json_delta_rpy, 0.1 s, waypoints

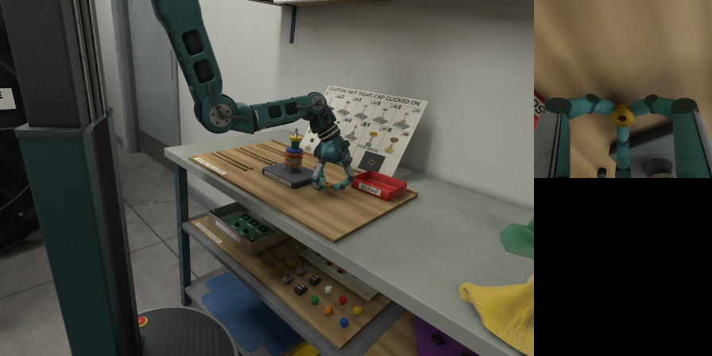R 506 45 26, 0 0 -100, -89 46 0, 26, tips 0 -22 135, 17 10 136, -19 11 136. Base. Camera 153 -738 398, 20 90 -38, 98 -19 6

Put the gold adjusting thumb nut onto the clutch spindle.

{"arm": {"position": {"x": -6.3, "y": 11.4, "z": 59.2}, "rotation": {"roll": -0.1, "pitch": -0.3, "yaw": 0.5}, "grip": 0.08, "thumb": {"thumb_x": 0.0, "thumb_y": 4.5, "thumb_z": -2.4}, "index": {"index_x": -7.5, "index_y": -4.0, "index_z": -4.5}, "middle": {"middle_x": 10.5, "middle_y": -5.5, "middle_z": -6.5}}}
